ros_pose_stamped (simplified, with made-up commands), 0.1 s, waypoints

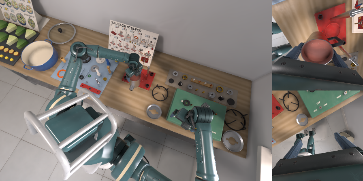R 357 -323 384, 0 0 -100, 0 -100 0, 110. L 491 86 213, 0 -1 -100, 97 -26 1, 92. Base. Camera 135 -178 1081, 30 20 -93, 60 -80 2
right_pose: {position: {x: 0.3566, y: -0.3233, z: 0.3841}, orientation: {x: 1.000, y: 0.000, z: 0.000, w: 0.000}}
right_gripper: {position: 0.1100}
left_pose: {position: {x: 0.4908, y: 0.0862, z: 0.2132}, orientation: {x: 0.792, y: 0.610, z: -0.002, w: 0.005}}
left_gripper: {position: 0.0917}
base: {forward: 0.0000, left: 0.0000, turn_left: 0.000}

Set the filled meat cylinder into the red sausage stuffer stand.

right_pose: {position: {x: 0.3551, y: -0.3235, z: 0.3837}, orientation: {x: 1.000, y: 0.000, z: 0.000, w: 0.000}}
left_pose: {position: {x: 0.5578, y: 0.1032, z: 0.1948}, orientation: {x: 0.796, y: 0.606, z: -0.002, w: -0.001}}
left_gripper: {position: 0.0817}
base: {forward: -0.0003, left: 0.0001, turn_left: 0.000}
